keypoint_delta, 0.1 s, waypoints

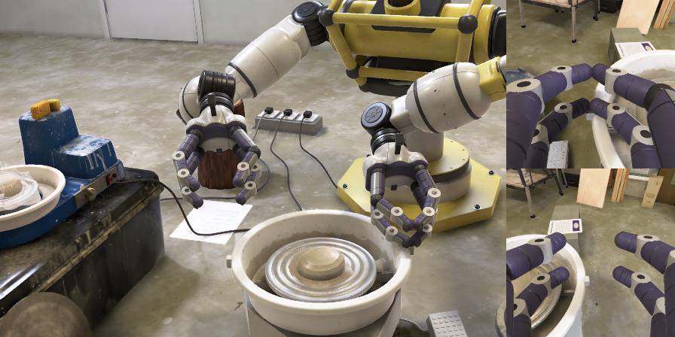R -132 654 1260, 2 38 -92, -100 0 -2, 70, tips 29 -48 235, 29 48 235, -29 48 235, -29 -48 235. L 284 762 1209, 2 37 -93, -100 0 -2, 0, tips 30 12 234, 29 -10 234, -29 -12 234, -29 10 234. Camera 1189, -4 44 90, 100 8 0

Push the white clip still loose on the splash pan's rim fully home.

R499500500497500500506501499t500500500i500501500m500501500r500499500 L500507500500500501500500501t500497499i500503499m500503499r500498500
